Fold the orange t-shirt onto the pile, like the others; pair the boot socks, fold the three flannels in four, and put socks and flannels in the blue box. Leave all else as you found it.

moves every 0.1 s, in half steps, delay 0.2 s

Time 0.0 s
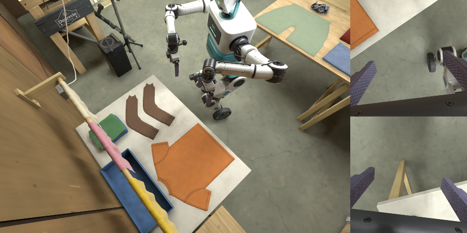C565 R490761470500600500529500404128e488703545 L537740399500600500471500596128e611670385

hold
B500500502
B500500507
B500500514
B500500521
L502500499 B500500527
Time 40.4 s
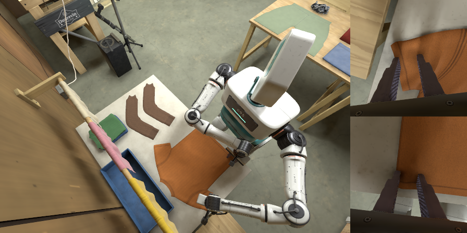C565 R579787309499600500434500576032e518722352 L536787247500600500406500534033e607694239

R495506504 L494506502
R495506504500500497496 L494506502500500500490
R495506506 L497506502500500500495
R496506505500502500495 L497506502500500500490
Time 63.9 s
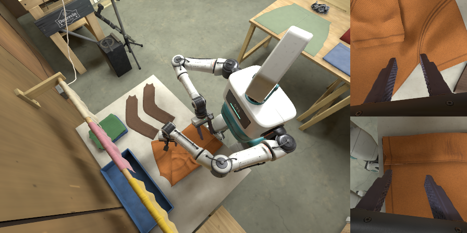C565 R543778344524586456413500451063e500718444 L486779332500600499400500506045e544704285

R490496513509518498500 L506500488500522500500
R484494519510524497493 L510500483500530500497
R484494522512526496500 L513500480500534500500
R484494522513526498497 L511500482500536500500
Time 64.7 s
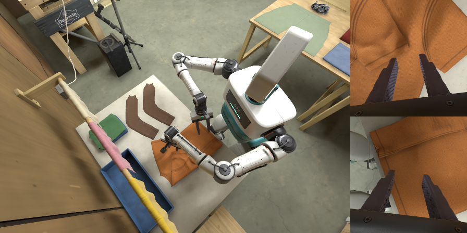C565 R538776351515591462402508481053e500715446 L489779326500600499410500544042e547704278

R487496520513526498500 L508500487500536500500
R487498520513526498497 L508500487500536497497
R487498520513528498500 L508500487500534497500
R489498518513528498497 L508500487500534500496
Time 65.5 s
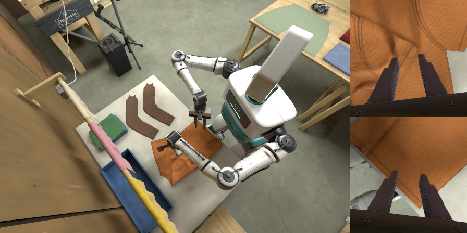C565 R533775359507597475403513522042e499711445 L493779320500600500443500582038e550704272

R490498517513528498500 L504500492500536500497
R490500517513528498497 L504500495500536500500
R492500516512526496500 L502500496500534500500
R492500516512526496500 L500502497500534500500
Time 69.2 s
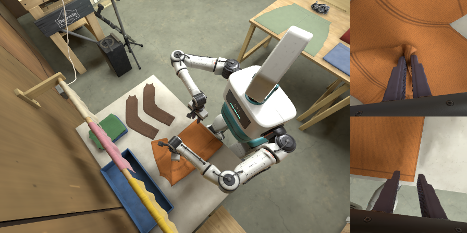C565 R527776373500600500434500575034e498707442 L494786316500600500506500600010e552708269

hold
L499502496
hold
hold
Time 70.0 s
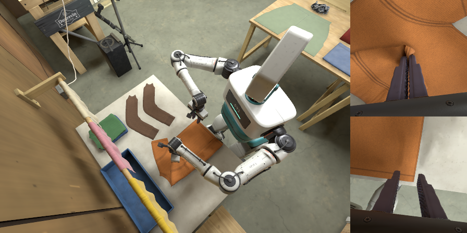C565 R527776373500600500434500575034e498707442 L494786314500600500506500600004e552708268

hold
L500496497500498500500
L502488493500496500500
L505474486500494500500
L507464482500492500500
L509462478500490500500
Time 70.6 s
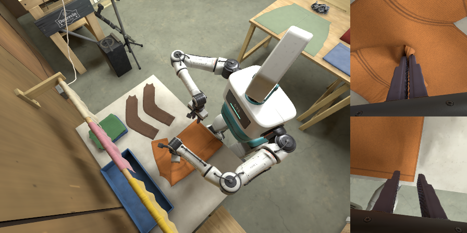C565 R527776373500600500434500575034e498707442 L494785313500600500505500600004e552707267

L510464477499488498500
L511464474499490498500
L511466474500490500500
L512470473500488500500
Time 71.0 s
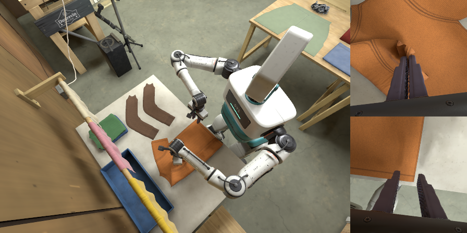C565 R527776373500600500434500575034e498707442 L496777309500600500497500600004e555703263

L514472475500488500500
L514472472500486500500e518478481
L515472469500484500500
L516474468499484498500
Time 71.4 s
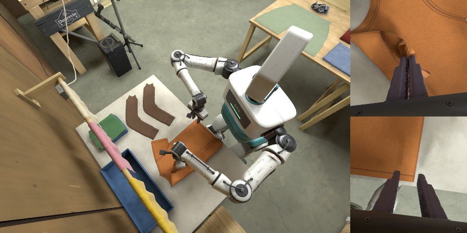C565 R527776373500600500434500575034e498707442 L499769303500600500488500599004e559700259

L518474467499484498500
L519474466502484499500
L521474464502484499500
L521478464500484500500
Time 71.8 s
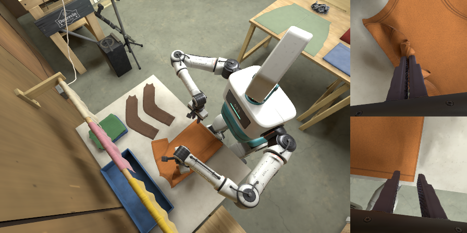C565 R527776373500600500434500575034e498707442 L503763295500600499476501597004e564696254

L521482464499484498500
L521486464499484498500
L522490466500484500500
L524494465500484500500
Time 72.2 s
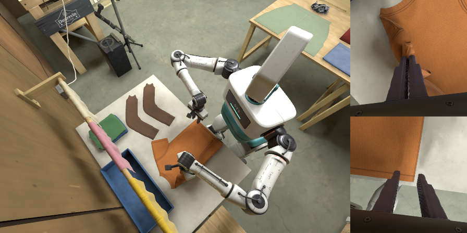C565 R527776373500600500434500575034e498707442 L507759288500600500464500593004e570695249

L524498465500486500500
L525502466500486500500e533494481
L525504466499486498500e530498483
L525506466499486498500e530504483
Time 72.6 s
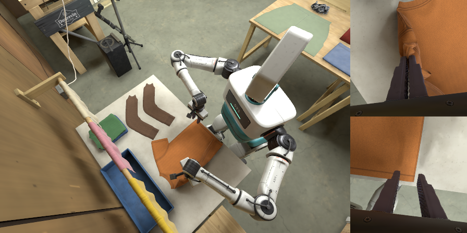C565 R527776373500600500434500575034e498707442 L512758280500600500454500589004e577695244

L525510466500488500500e536504481
L525512469500490500500e532506483
L521510474500490500500
L514508482500492500500
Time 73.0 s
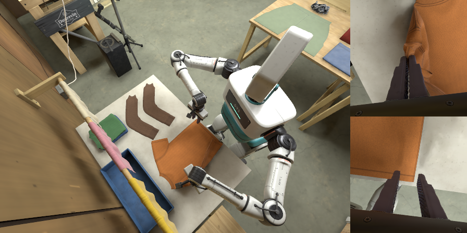C565 R527776373500600500434500575034e498707442 L518759273500600500445500584004e584695240

L509506488
L505504494499498498500
hold
hold
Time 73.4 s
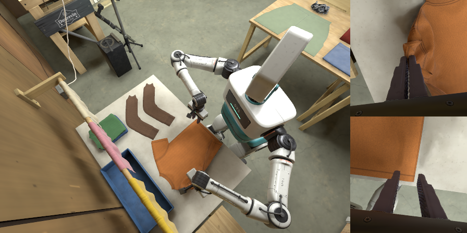C565 R527776373500600500434500576034e498707442 L521761269500600500442500581004e589696238

hold
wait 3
L496498505499502498500
L492498509498504497500
R500500500 L486496515492506493500
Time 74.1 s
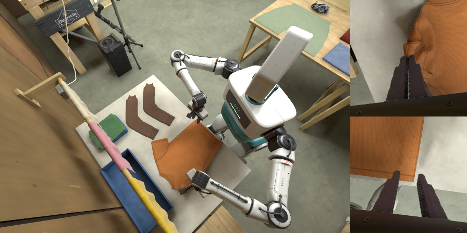C565 R527776373500600500434500575034e498707442 L521761269501600499441501581004e589696238

L481496522488508491500
L478496527487510490500
L478496527489510488500
L476498525489510488500
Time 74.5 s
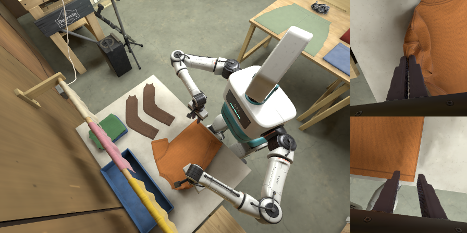C565 R527776373500600500434500575034e498707442 L517760273506600493446509584004e581695242

L476500525487510490500
L478504527487510492500
L476508528487510492500
L474514529487512492500
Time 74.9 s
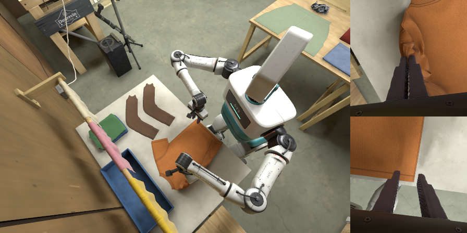C565 R527776373500600500434500575034e498707442 L512760279514598483454521586004e569693250

L475518531487512492500
L476520528487512492500e457504552
L476522528487512492500e459502555
L476522528487510492500
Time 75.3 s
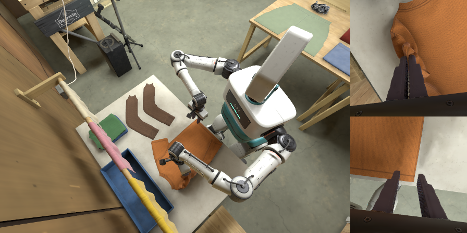C565 R527776373500600500434500575034e498707442 L508763284518595474462531587004e559694261

L478522527488510494500
L478526524488510494500
L480528523488510494500
L480528523488510494500
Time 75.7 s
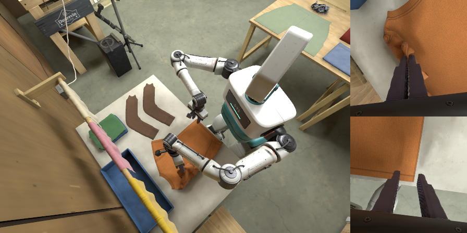C565 R527776373500600500434500575034e498707442 L502768291521590462472543586004e550695273

L480530523488510494500
L482532519491508494500
L483534518491508494500
L486532515492506496500
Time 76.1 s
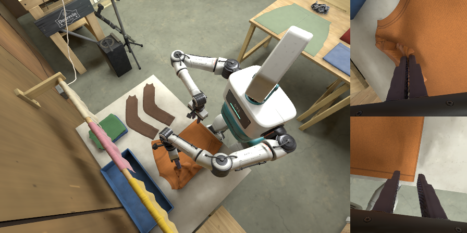C565 R527776373500600500434500575034e498707442 L498775296523585453481551584004e544701286

L490528513494504499500
L493520508496502501500
L495512504497502500500
hold
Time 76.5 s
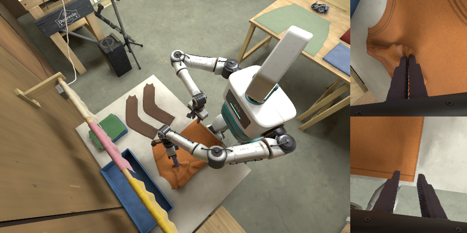C565 R527776373500600500434500575034e498707442 L495781299523582448485556581004e541707296

hold
hold
hold
R507500490
R516500478500496500500
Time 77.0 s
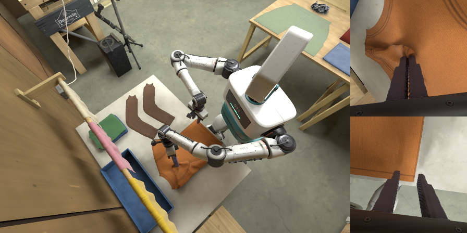C565 R527776373500600500434500575034e498707442 L494782299523582447486557581004e541708297

R527500460500490500500
R538500444500486500500
R542500439500486500500
R540500443498484501500
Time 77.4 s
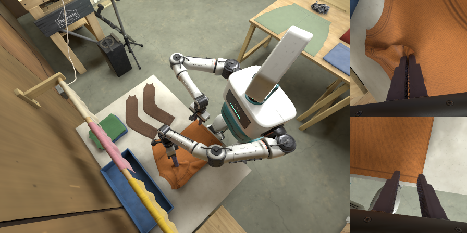C565 R530776368500600500432500573034e496707435 L494782299523582447486557581004e541708297

R537500445497484500500
R535500449499486498500
R533500453500486500500
R531500457500484500500
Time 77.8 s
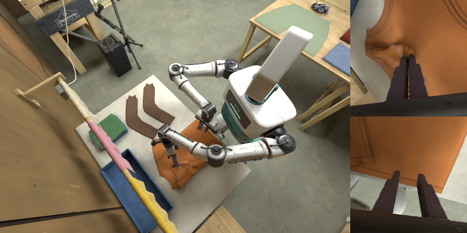C565 R539776355500600500424500565034e495708416 L494782299523582447486557581004e541708297

R526502461497484500500
R522502466497484500500
R520502470500484500500e508492464
R517502472500486500500e511494464
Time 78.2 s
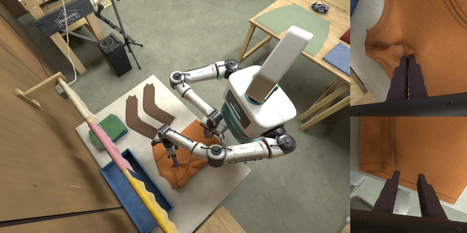C565 R545777346500600500417500556034e497708403 L494782299523582447486557581004e541708297

R513504478500488500500
R511508482500488500500
R510518483499490498500
R508528487497492500500
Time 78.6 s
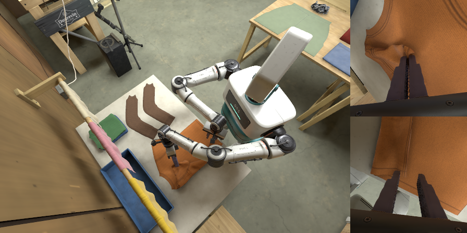C565 R549777340500600500411500546034e499707396 L494782299523582447486557581004e541708297

R504530489498494501500
R504528492500496500500
R502522496500496500500
R502514499
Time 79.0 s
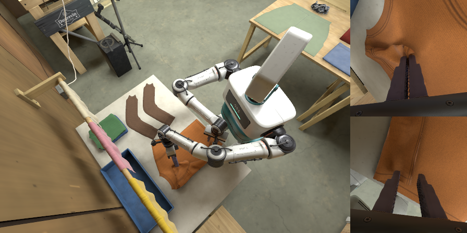C565 R551782337500600500408500540034e501710392 L494782299523582447486557581004e541708297

R500506500
hold
hold
hold
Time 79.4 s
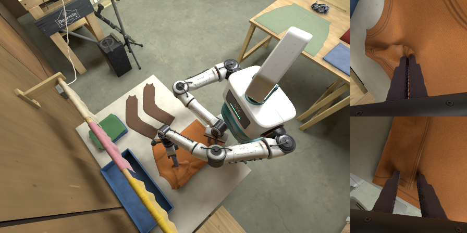C565 R551786336500600500408500538034e501712392 L494782299523582447486557581004e541708297

R500502500
R500502500500500500493
R502502499
R503500498500500500488
R506500498
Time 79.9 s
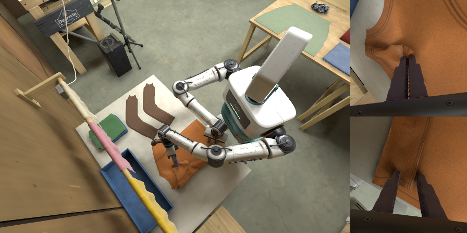C565 R551786336500600500408500538034e501712392 L494782299523582447486557581004e541708297

R506500498500500500494
R506500498
R503500498500500500495
R503500498
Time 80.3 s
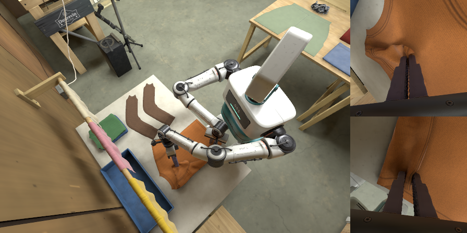C565 R552786336500600500408500538016e502712391 L494782299523582447486557581004e541708297

R506500498500500500497
R506500498
R503500498500500500495
R503500498
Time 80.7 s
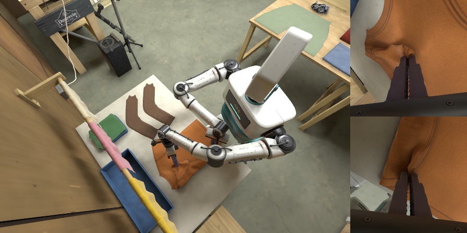C565 R553786335500600500408500538006e502712390 L494782299523582447486557581004e541708297

R506500498
hold
hold
hold
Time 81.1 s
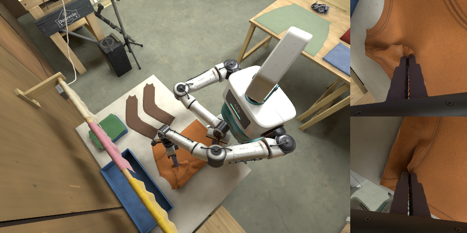C565 R554786335500600500408500538004e502712389 L494782299523582447486557581004e541708297

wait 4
R500498500500502500500
R501496502500506500500
R502490503500512500500 L497498500
R504486505500518500500 L494498499
R502488506500520500500 L494498499
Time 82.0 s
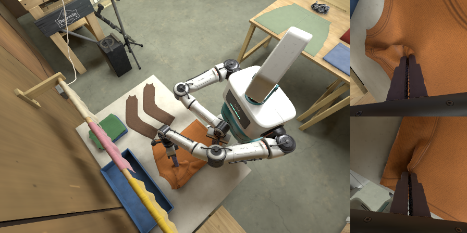C565 R555785335500600500409500541004e502712389 L494782299523582447486557581004e541708297

R503492508500522500500 L494500499
R505496506502522499500 L494500499
R505498506502524499500 L494502499
R504502509500524500500 L493502498
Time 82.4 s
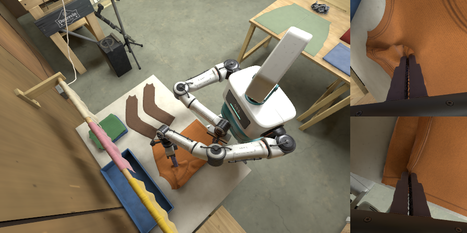C565 R555783336500600500417500555004e502711389 L493782299523582447486557581004e541709298

R503504510500524500500 L493504498
R503506510500522500500 L493506498
R503506510500520500500 L493506498
R502506506500514500500
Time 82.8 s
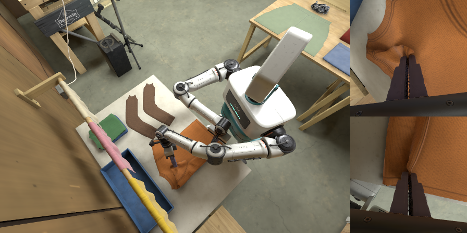C565 R556783338500600500428500569003e502712390 L492782299523582447486557581004e541709300

R501504504500508500500 L497502500
R501502502500504500500
hold
hold
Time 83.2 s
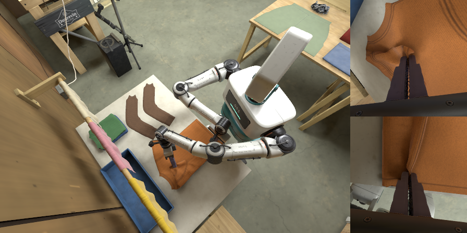C565 R556784340500600500434500576003e502713391 L491783298523582447486557581004e541710301

hold
L500502500504500502500
L500502500511502504500e503484468
R500502500 L502502499522502509500
L500502497531502512500
